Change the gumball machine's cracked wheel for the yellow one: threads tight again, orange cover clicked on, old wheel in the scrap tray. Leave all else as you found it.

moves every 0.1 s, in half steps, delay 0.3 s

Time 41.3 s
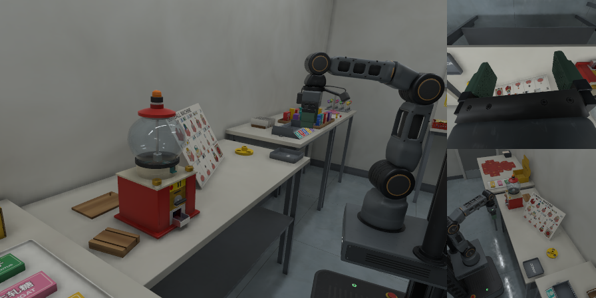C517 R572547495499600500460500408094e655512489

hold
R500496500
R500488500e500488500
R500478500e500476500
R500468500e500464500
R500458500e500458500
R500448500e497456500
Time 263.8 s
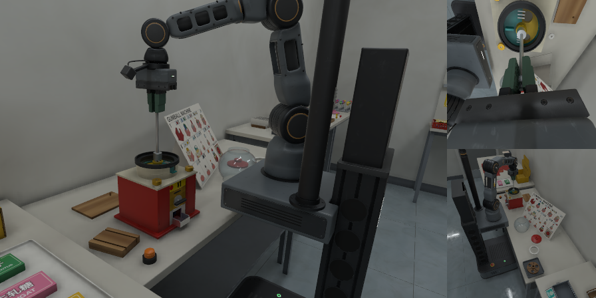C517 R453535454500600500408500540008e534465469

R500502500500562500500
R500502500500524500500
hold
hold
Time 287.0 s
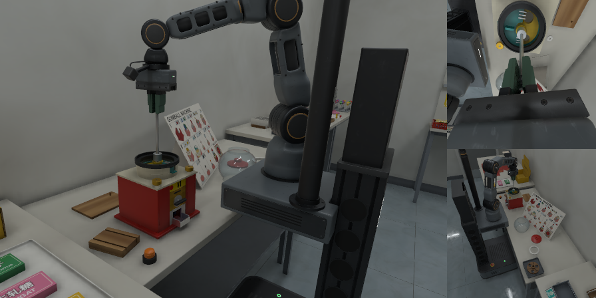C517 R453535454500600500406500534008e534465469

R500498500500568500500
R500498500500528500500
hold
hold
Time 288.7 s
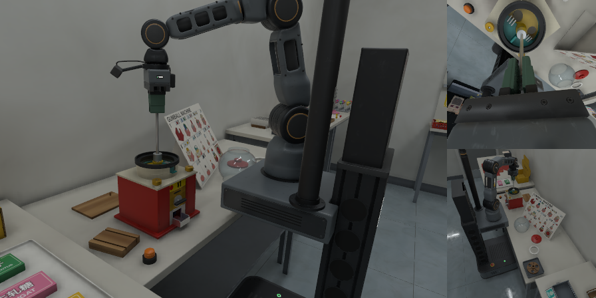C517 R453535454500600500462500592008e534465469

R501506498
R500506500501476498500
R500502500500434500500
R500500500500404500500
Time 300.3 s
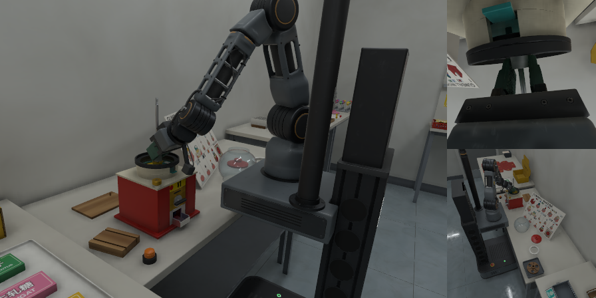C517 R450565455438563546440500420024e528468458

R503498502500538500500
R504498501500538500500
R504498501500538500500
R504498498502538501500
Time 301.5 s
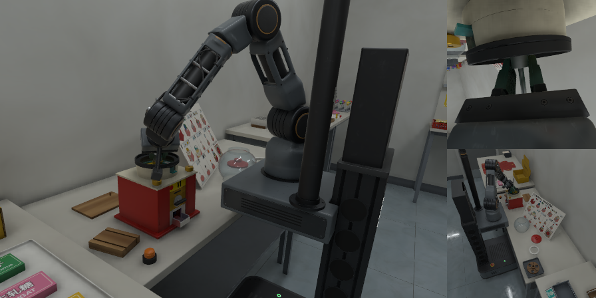C517 R452565456475563574405500468024e516475451

R502498501503518500500
hold
hold
hold
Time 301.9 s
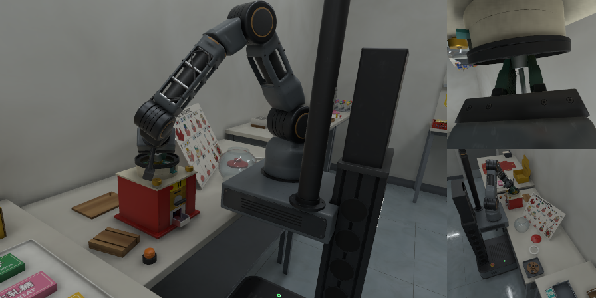C517 R452565456488563576401500484023e513477449

hold
R499500502499504502517
hold
hold
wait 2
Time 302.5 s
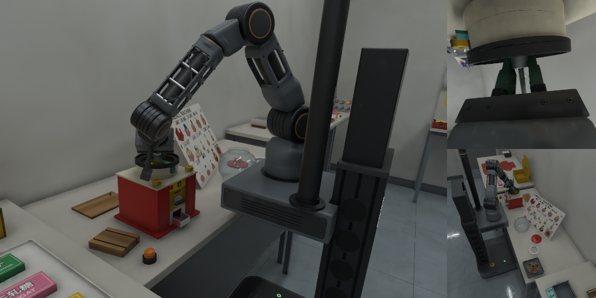C517 R452565456490563577401500487023e512478449

hold
hold
hold
hold
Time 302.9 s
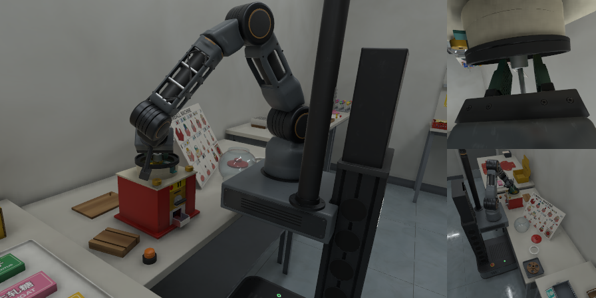C517 R452565456490563577401500488040e512478449

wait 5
R504486482
R505470464
R507458449
R505456448500500500540
R503458457501500498540
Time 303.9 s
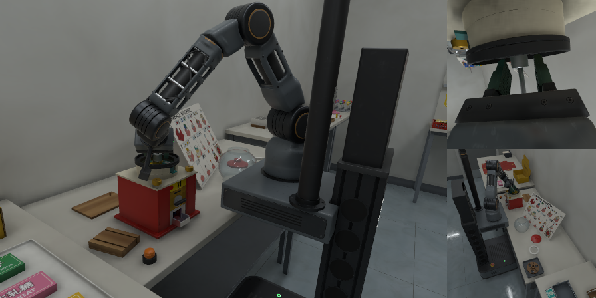C517 R452565455491563577401500488040e512478449

R503458467500500500540
R502442468493494499540
R501422466487488497540
R501404473485486496534
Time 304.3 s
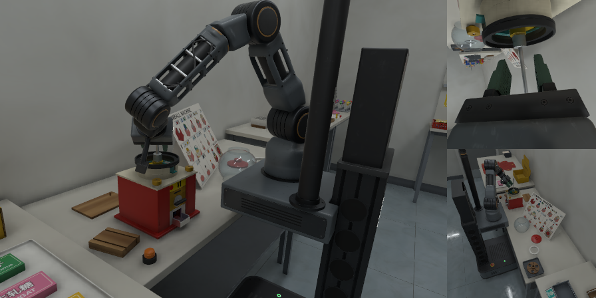C517 R454556445491563577401500488043e515477447

R504398482484484498500
R512400507482484496500
R522406530484484495500
R533428559484482495500
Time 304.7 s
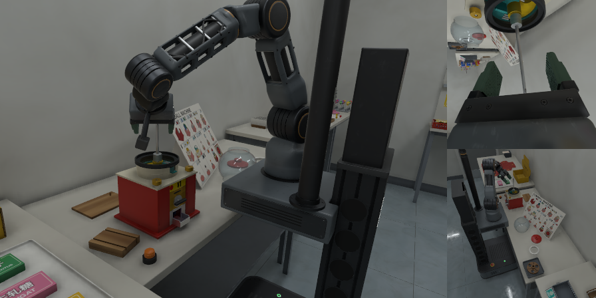C517 R454540438486569571402500481079e522472450

R541454578482482494500
R548480591482484494500
R549498594485484493500
R550514592486484492500
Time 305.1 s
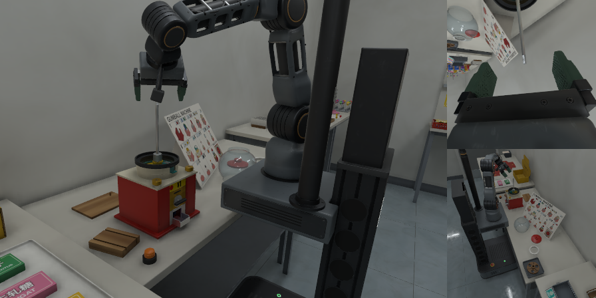C517 R458521444480578560405500469094e536465461

R553524592485484491500
R552532589483484492500
R552538589485484491500
R552542586485484491500
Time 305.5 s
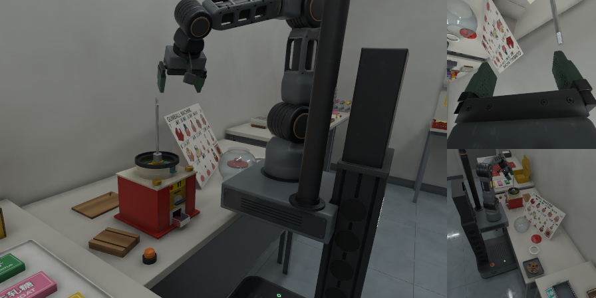C517 R469520463477585547410500457094e556463474

R552546583486484489500
R553548585486484489500
R551550581486482489500
R551554581486482489500
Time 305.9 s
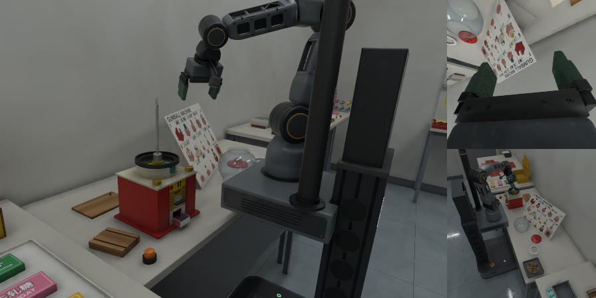C517 R480528482478591534416500446094e573466475

R553556579487484487500
R551560578487484487500
R551562575488484486500
R553564575488482486500
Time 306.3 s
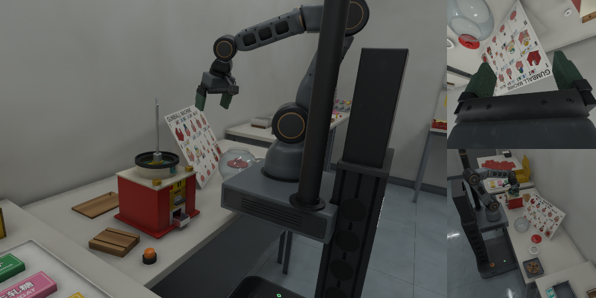C517 R491538499481596521424499436094e578468464

R553566572488482486500
R553570572488482486500
R550572567489484484500
R547576560491486485500
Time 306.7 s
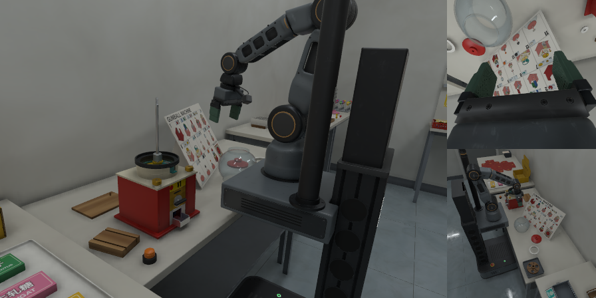C517 R502551515488599510432499427094e565465460

R542574550493488489500
R530564533
R518548516
R506526505
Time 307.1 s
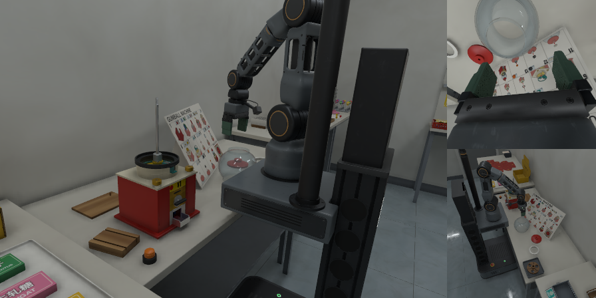C517 R513566529497600502441499419094e550463474

R502510501500500497500
hold
hold
R500514497
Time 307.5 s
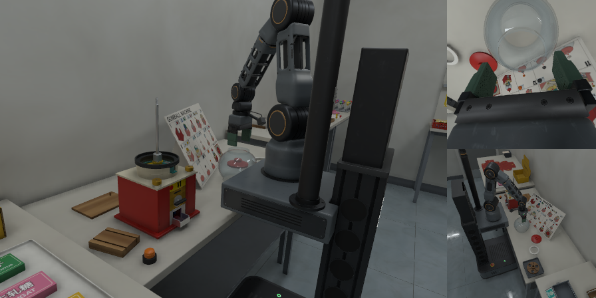C517 R517577534499600500443499418094e545464484

R500528497
R501532498
R501526498
R501522498
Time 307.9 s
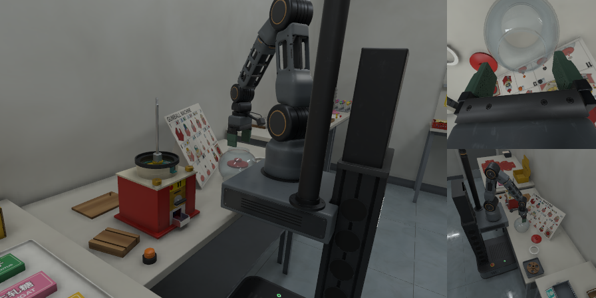C517 R517578534500600500443500418094e544465485

R500520500
R500512500
hold
hold
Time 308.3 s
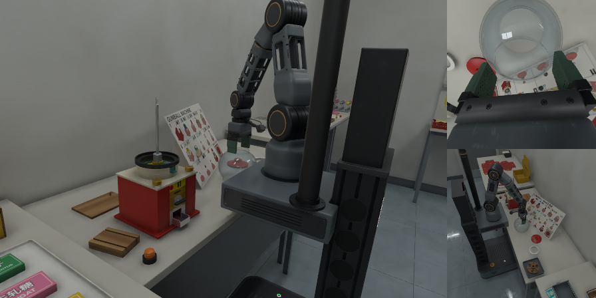C517 R517584533500600500443500418094e542466490

R500500500500500500493
hold
hold
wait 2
R500500500500500500493
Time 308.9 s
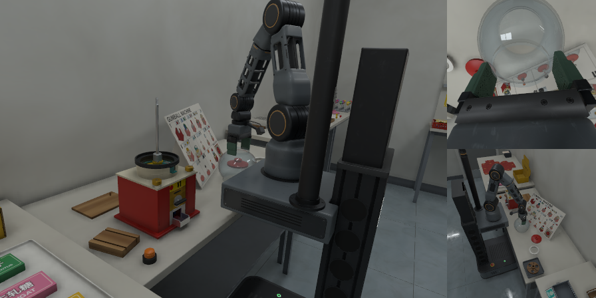C517 R517585533500600500443500418094e541466491

hold
hold
R500490500
R499470502
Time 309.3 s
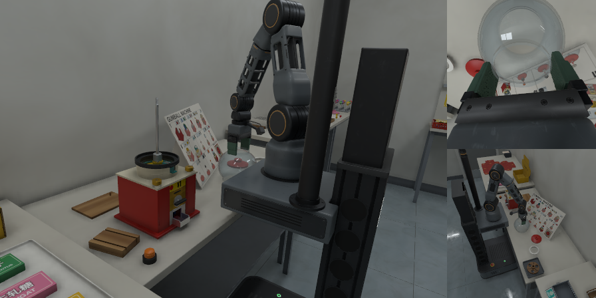C517 R517585533500600500443500418088e541466491

R499454502
R500450500
R500462500
hold
hold
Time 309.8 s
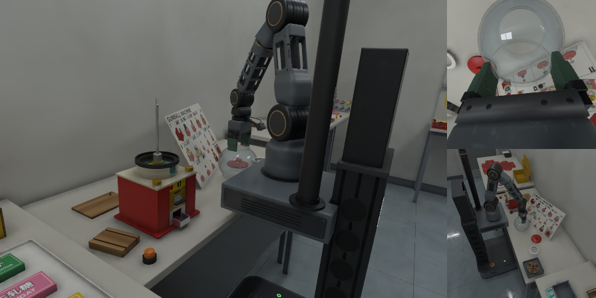C517 R517580534500600500443500418088e543465487

R500500500
hold
R498486499500498500500
R497464498500496500500
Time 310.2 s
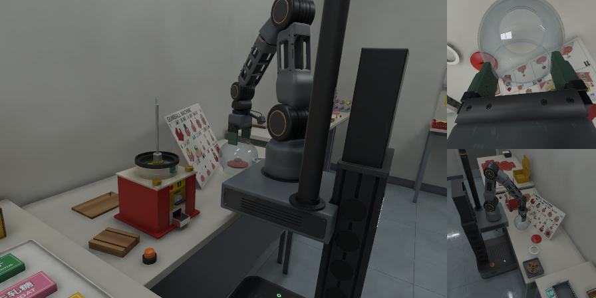C517 R517575534500600500443500418088e545464483

R490436490502492501500
R480414477502486501500
R471404465500482500500
R465404457500482500500
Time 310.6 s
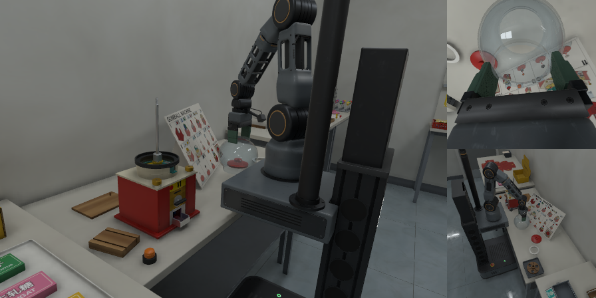C517 R517572533500600500444500417088e547464480

R460406451500482500500
R456408446500482500500
R451412442500480500500
R450416441499480502500
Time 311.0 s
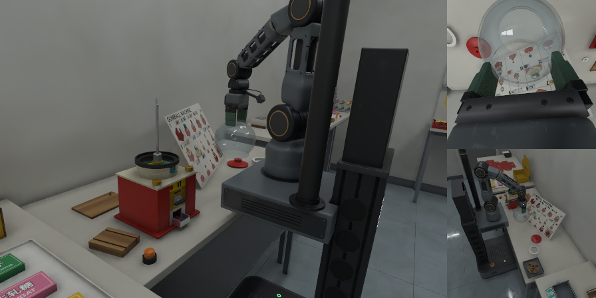C517 R511553526500600500454500411088e556463466

R448418439497480500500
R448420437498482499500
R445424434500482500500
R443424433499480502500
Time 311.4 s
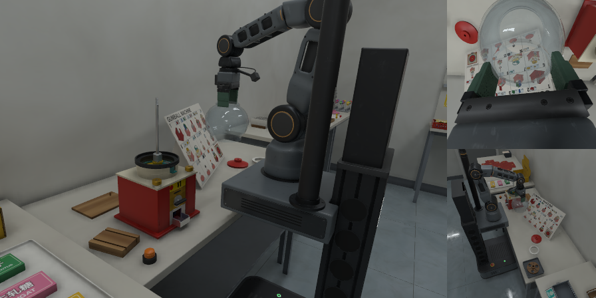C517 R502534514500600501467501406088e565465461

R442426432499480502500
R440430430500480500500
R440432428500480500500
R440434428499482502500
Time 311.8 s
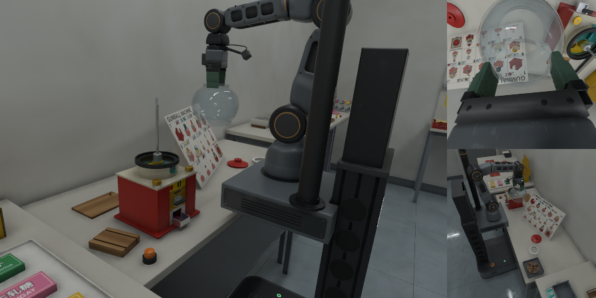C517 R491518500500600500481500402088e567465465

R439436425499482502500
R436438422500480500500
R435444421500480500500
R433448420499480502500
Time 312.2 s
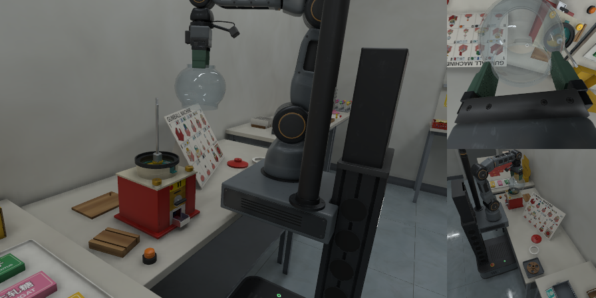C517 R479503486500600500495500400088e561464470

R433458420499482502500
R433470420500482500500
R441494429498486499500
R459522448
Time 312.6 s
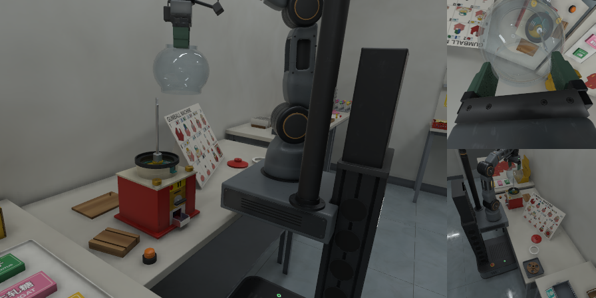C517 R466491469500600501509501400088e547463472

R478552473
R492576491
R498588499
R503592500
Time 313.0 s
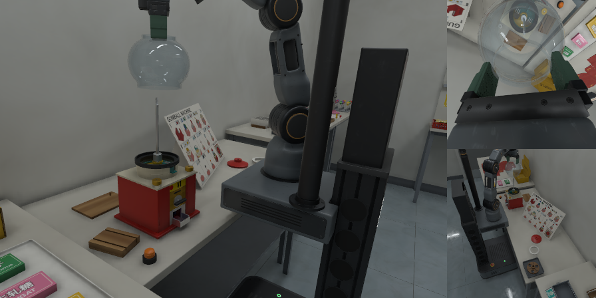C517 R454489455500600500518500402088e533465469

R503590500
R502588501
R502590501
R502590501
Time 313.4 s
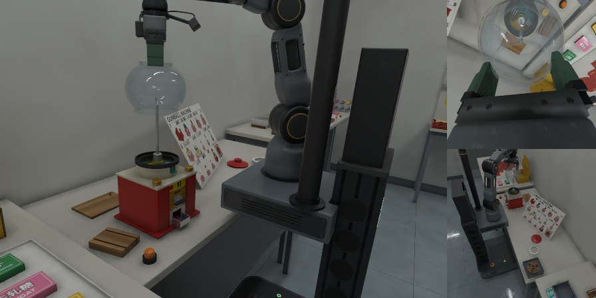C517 R453507453500600500518500402088e536465469

R500580500
R500562500
R502538501
R502516501
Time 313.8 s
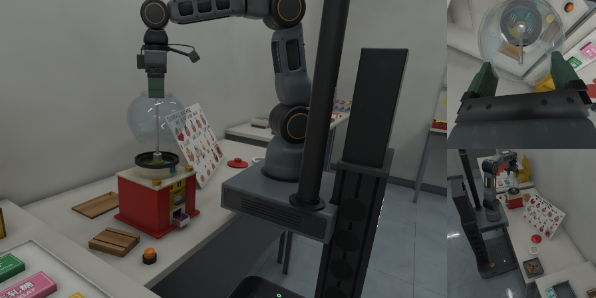C517 R453526454500600500518500402088e535465469

hold
hold
hold
hold
